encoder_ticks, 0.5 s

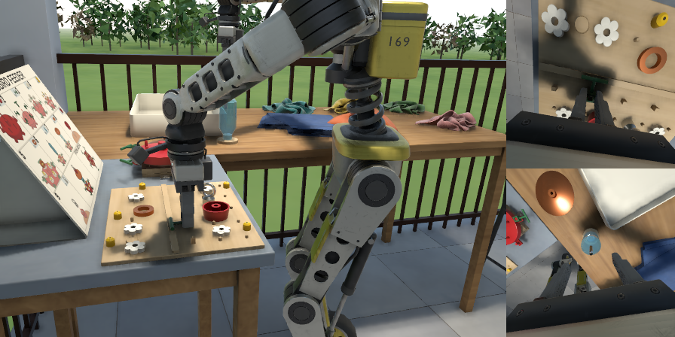R joints 129 61 -124 121 -74 82 -127, 368 -258 1047, 0 0 -100, 0 -100 0, 76. L joints 85 78 -118 110 -104 60 57, 339 383 826, 0 0 -100, 36 -93 0, 15. Torso joints 447. Base. Camera 157 1058 1163, 9 -94 -32, -99 -10 3
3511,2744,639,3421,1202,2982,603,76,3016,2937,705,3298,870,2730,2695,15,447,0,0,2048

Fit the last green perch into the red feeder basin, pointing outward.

3512,2744,638,3420,1203,2982,602,76,3097,2937,743,3381,904,2841,2563,0,446,0,0,2048
